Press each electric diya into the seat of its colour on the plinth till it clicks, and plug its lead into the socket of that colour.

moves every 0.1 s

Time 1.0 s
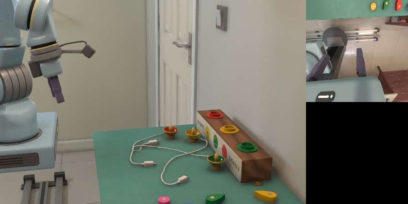C517 R448569470521598497536490407072e403478534

R500500500500500500495
R503499502
R507498504501501499500
R516498508502501497500
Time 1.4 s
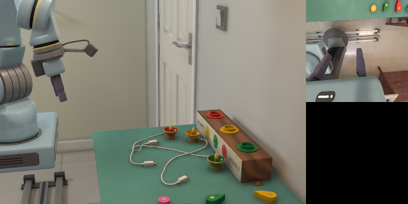C517 R451568471522598498535490407067e403478534

R526500511503502495500
R538503515503503493500
R546507519504504491500
R550510520505504490500
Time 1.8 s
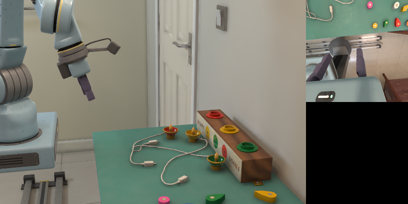C517 R468570479533595502529492405067e408479533

R552513519505504490500
R551514518504504490500
R551515519504504490500
R551516518504504490500
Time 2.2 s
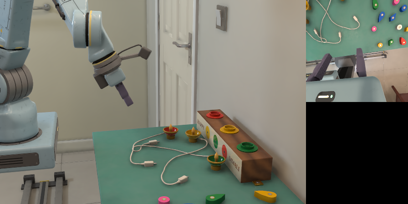C517 R490576487546589505523494403067e418482530

R552518517504505489500
R551519517503505489500
R550519517503505489500e525514483
R546519515503504490500
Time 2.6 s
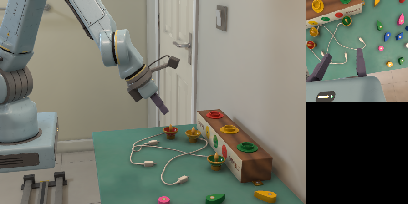C517 R512585494559580506514497401067e429487525

R540518512502504491500
R536516511502503492500e517516479
R533515510502503492500e519517484
R533516508502503492500e527517498
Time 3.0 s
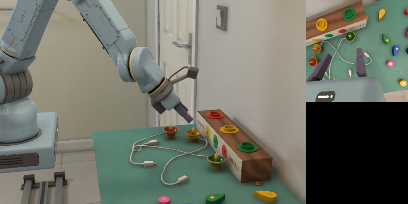C517 R527592499568573505509499400067e438494517

R533516509501503493500e533517512
R533517509501504493500
R530517508501504492500
R522513505500502494500
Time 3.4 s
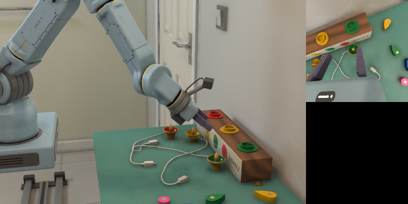C517 R540599503576565503504500400067e452502522

R514508503500501496500
R506503501
R502501501
hold
hold
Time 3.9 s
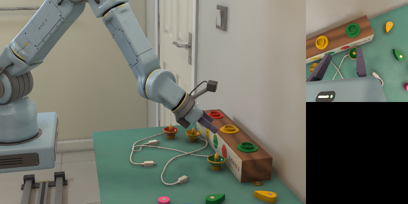C517 R543601503577563502503500400067e456505524

R500506499500501500500
R499512499
R499521499500502500500
R499529499500503500500
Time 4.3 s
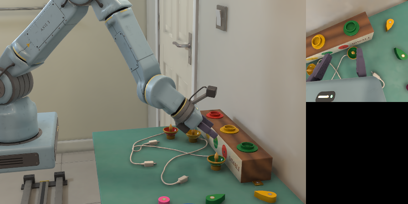C517 R542605503577563501501500400067e459507524

R499537499500503500500
R500538498500503500500
R505533499500503500500
R511527501
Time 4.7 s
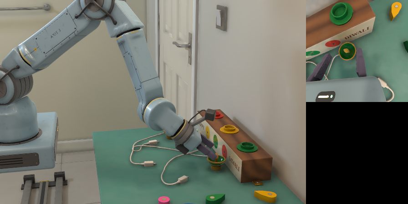C517 R543621502577564498497500400067e469518527

R511518503
R509510504
R504504503
hold
